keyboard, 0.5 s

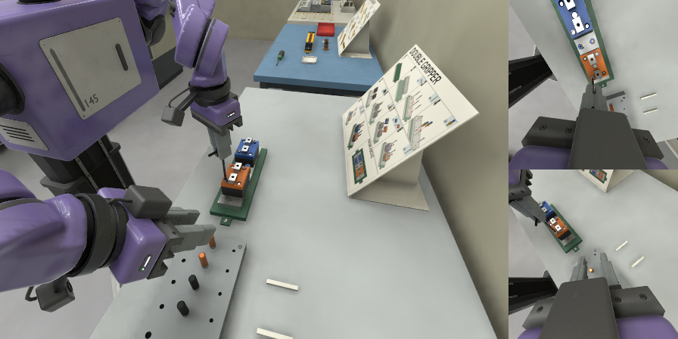R -82 284 188, 48 71 51, 72 1 -69, 26. L -68 309 393, 5 100 4, 70 -1 -72, 4. Base. Camera 471, 0 68 73, 100 0 0

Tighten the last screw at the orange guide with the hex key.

L> f1 s1 e57 x4
